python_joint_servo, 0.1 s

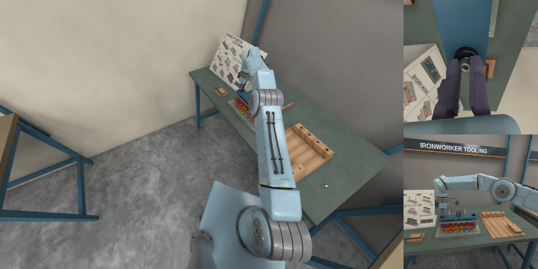R joints -19 69 -1 29 -27 93 -70, 755 231 149, 7 2 -100, -87 50 -5, 11. Torso joints 582. Camera 5 210 700, 51 20 -84, 36 -93 0
arm.servo_j([-0.326, 1.205, -0.023, 0.503, -0.467, 1.629, -1.225])
arm.gripper.move(0.011)
torso.move(0.582)

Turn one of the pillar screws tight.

arm.servo_j([-0.340, 1.201, -0.078, 0.513, -0.407, 1.614, -0.811])
arm.gripper.move(0.000)
